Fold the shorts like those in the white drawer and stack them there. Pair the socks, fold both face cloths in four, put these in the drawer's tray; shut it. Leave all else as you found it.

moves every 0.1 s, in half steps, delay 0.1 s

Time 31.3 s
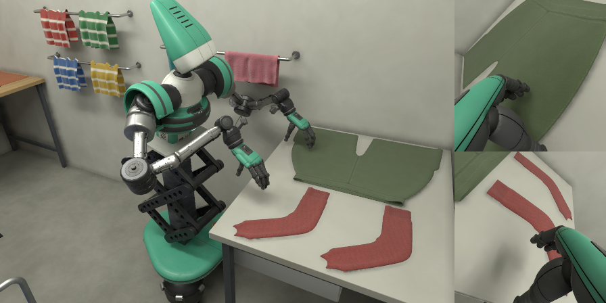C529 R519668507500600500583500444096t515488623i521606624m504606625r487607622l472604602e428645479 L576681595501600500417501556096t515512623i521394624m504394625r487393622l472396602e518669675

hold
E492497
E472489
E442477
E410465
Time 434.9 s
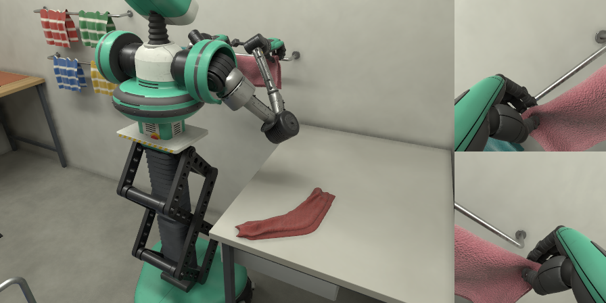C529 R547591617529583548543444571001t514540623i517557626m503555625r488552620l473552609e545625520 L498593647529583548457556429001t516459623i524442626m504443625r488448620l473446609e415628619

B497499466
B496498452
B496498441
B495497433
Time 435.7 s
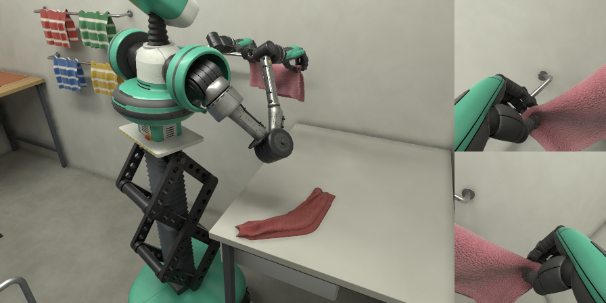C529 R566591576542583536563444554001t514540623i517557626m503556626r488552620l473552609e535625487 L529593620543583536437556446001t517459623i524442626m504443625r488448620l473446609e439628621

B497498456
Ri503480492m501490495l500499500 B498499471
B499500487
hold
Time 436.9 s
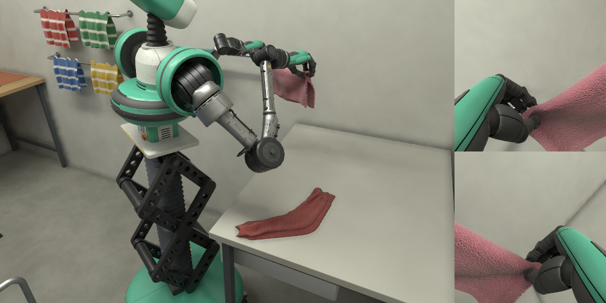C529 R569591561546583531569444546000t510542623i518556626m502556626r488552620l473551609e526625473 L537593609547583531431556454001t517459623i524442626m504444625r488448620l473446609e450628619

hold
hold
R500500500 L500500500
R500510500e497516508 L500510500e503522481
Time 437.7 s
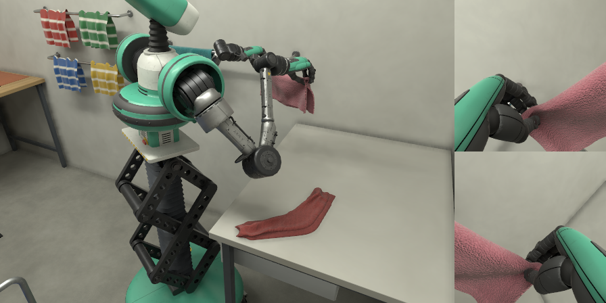C529 R569600561546583531569445546000t510542623i518556626m502556626r488552620l473551609e524636477 L538602609546583531431556454001t517459623i524442626m504444625r488448620l473446609e451641609

R498536499e497558522 L500536500e512562453
R498520499e502544526 L498520499501500498500e518546454
R498504499e501524520 L497504498e513524463
Le503506481
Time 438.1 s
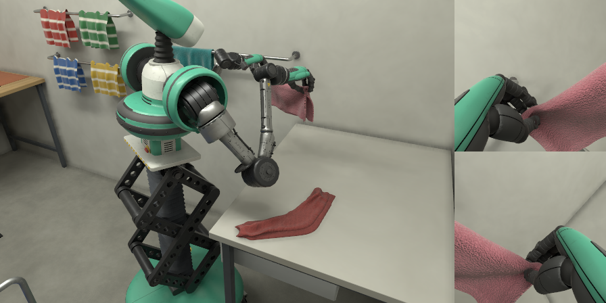C529 R569605561546583531569445546000t510542623i518556626m502556626r488552620l473551609e524646482 L538608609546583531431556454001t517459623i524442626m504444625r488448620l473446609e454651600

L498496499
hold
hold
hold
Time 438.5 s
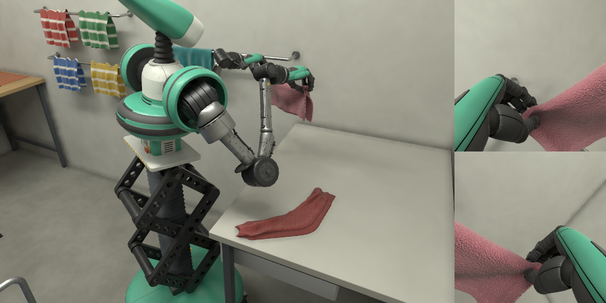C529 R569605561546583531569445546000t510542623i518556626m502556626r488552620l473551609e524646482 L537607609547583531431556454001t517459623i524442626m504444625r488448620l473446609e454651599

hold
hold
hold
hold
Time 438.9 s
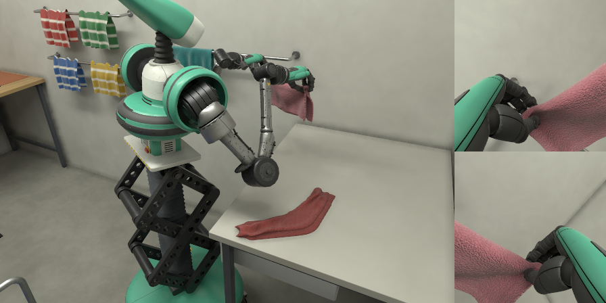C529 R569605561546583531569445546000t510542623i518556626m502556626r488552620l473551609e524646482 L537607609547583531431556454001t517459623i524442626m504444625r488448620l473446609e454651599

hold
hold
hold
hold
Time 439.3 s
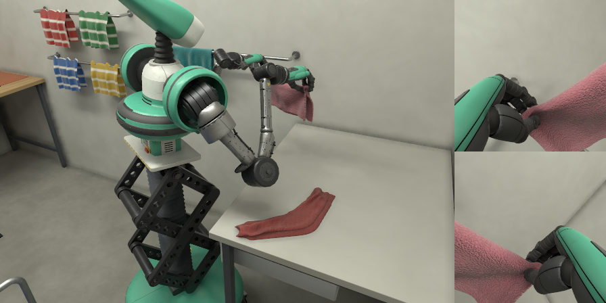C529 R569605561546583531569445546000t510542623i518556626m502556626r488552620l473551609e524646482 L537607609547583531431556454001t517459623i524442626m504444625r488448620l473446609e454651599

hold
hold
hold
hold
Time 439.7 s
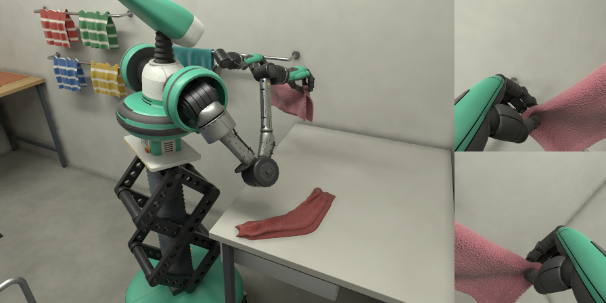C529 R569605561546583531569445546000t510542623i518556626m502556626r488552620l473551609e524646482 L537607609547583531431556454001t517459623i524442626m504444625r488448620l473446609e454651599

hold
hold
R517502504 L517502504e508492517
R536504507 L535504509499500502500e515482536
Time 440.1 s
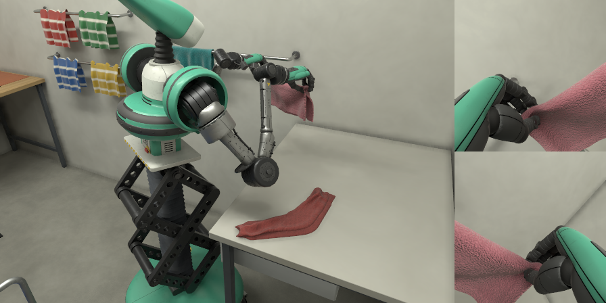C529 R569605561546583531569445546000t510542623i518556626m502556626r488552620l473551609e524646482 L538607609547583531431556454001t517459623i524442626m504444625r488448620l473446609e454651599

R554508512499500502500 L553508514e520470549
R564512516 L564510516498500503500e521464555
R567516518499500502500 L567516518e521460555
R566518517499500502500 L567516518499500502500e519460551
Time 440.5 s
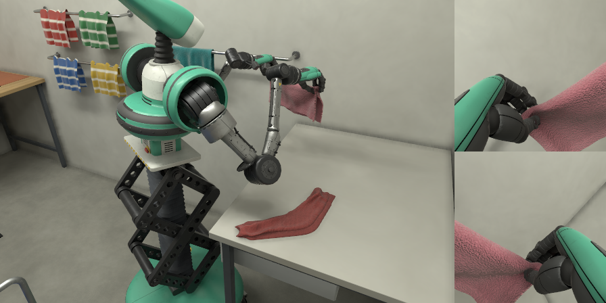C529 R581607564545584530570446547000t510542623i518556626m502556626r488552620l473551609e526644483 L549609612545584530430554453001t517459623i524442626m504444625r488448620l473446609e458645608

R563520517498500503500 L564520519499500502500e519458548
R561522516 L562522519498502503500e515456546
R558524517497500501500 L559524520e514456540
R556526517 L557526519497500501500e515456536
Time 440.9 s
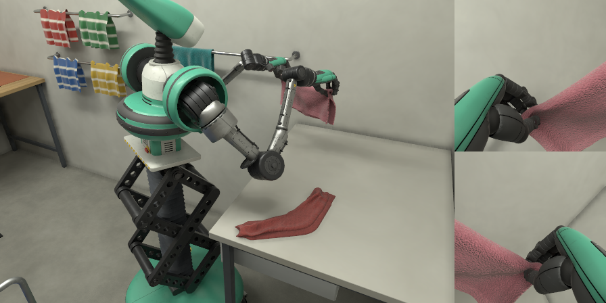C529 R595611567543585529571448547000t510542623i518556626m502556626r488552620l473551609e529642486 L563614616543585529429552453001t517459623i524442626m504444625r488448620l473446609e462636619

R554528519499502502500 L554528519497500501500e515456532
R553530518 L554530519498500503500e517466518
R550532519499500502500 L552530520498502503500e519480500
R548534518498500503500 L550532519e517490489
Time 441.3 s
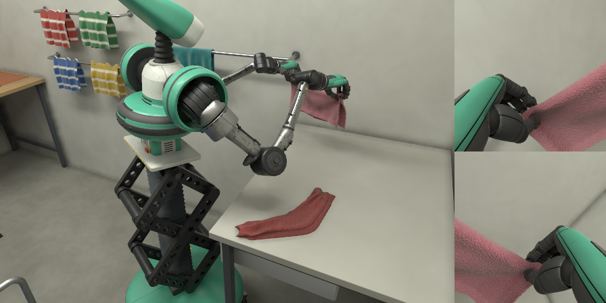C529 R608618572542587528572450547000t510541623i518556626m502556626r488552620l473551609e531640490 L576621620541587528428550452001t517459623i524442626m504444625r488448620l473446609e466627624

R547532519 L547532519497500501500e517490485
R544532520499500502500 L546532518499500502500
R542536520 L543534519499502502500
R539536521499500502500 L543536519499502502500
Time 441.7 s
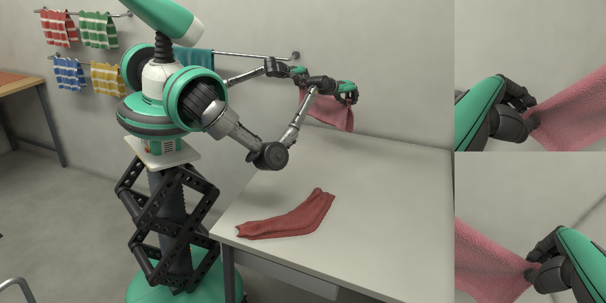C529 R618626576540588527573452548000t510541623i518556626m502556626r488552620l473551609e533638495 L586628625540588526427548452001t517459623i524442626m504444625r488448620l473446609e470624621

R538538523498500503500 L542538523498500503500
R540540524496500502500 L542540523498500503500
R540546526495500504500 L541544525498500503500
R537552527497500505500 L540550524497500505500
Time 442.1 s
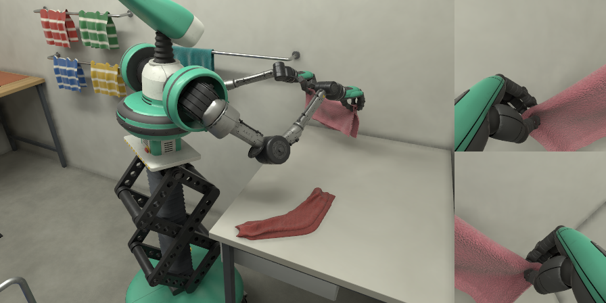C529 R626633580538589525575455549000t510541623i518556626m502556626r488552620l473551609e535636499 L594635629537589525426545451001t517459623i524442626m504444625r488448620l473446609e474622618

R531554523497500505500 L533554519497502505500e524472485
R521554516498500503500 L523556515498502503500e518472495
R506554506 L507556507i496518493e504490501
R490554493501500498500 L490554493501500498500e489516505
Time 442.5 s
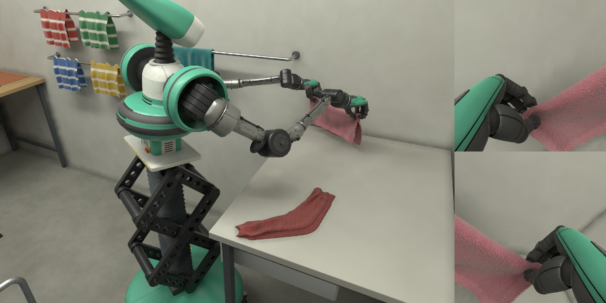C529 R632645585535591523576458549000t510541623i518556626m502556626r488552620l473551609e536633505 L600647633534591523424541450001t517459623i524442626m504444624r488448620l473446609e479616615

R475554483503500495500 L476554482503500495500e475538512
R465552477504500493500 L466554475503500492500l500501500
R462550475506500492500 L462552475504500491500t503473487m501508497
R463548473507500490500 L462550475507500490500
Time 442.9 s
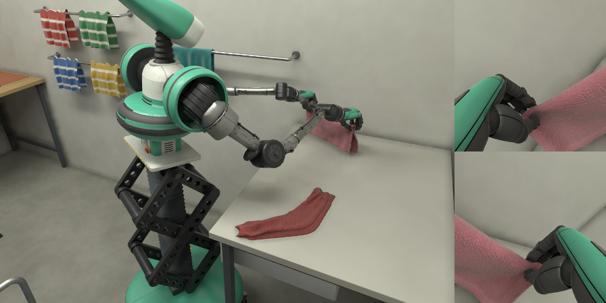C529 R627657581538589525575454548000t510541623i518556626m502556626r488552620l473551609e531640500 L595659630538589525426545451001t516459623i522442626m504444624r488448620l473447609e474623617

R460548474507500490500 L460548474507500490500
R458546472508500488500 L458546472507500490500i497519492
R457544471508500488500 L458546472508500488500
R455544473509500487500 L458546472509500487500t503473487
